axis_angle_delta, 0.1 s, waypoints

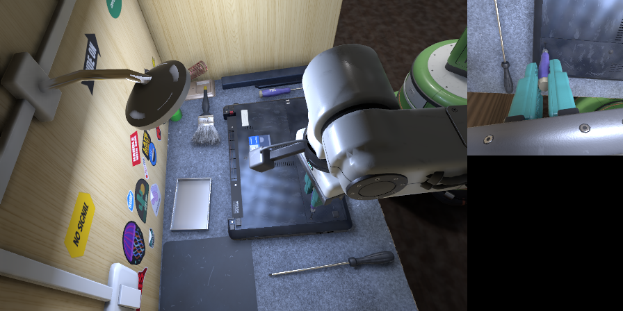R 878 -115 904, 0 0 -100, -52 -86 0, 13. Camera 1089 -46 1353, -34 -42 -84, -65 75 -11

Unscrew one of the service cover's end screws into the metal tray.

position: 0.0 0.0 -0.4; rotation: 0.00 0.01 1.00 2.0; gripper: 0.4
